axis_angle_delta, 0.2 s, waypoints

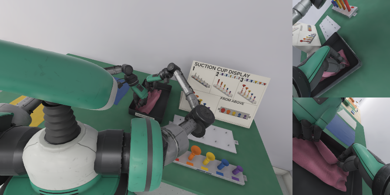R 595 -274 38, 2 7 -100, 32 95 7, 0, tips 15 37 124, 23 49 125, 5 48 126, -13 47 122, -28 49 109. L 457 -203 36, 4 6 -100, 44 90 8, 0, tips 14 -40 125, 22 -52 126, 4 -52 126, -13 -47 122, -28 -49 109. Base. Camera -119 -159 619, 74 -11 -67, -4 -99 11

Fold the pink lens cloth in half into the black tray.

right position: -0.3 -0.7 -0.4; rotation: -0.99 0.08 -0.14 1.8; thumb: 0.2 1.7 -0.6; index: -0.3 -1.0 -0.4; middle: 0.0 -0.6 -0.3; ring: 0.0 0.0 0.0; little: 0.0 0.0 0.0
left position: -0.2 -0.6 -0.4; rotation: -0.79 0.53 -0.30 1.9; thumb: 0.4 -2.1 -0.8; index: -0.2 1.2 -0.5; middle: 0.0 0.5 -0.2; ring: 0.0 -0.1 0.0; little: 0.0 0.0 0.0
base: 0.0 0.0 0.0
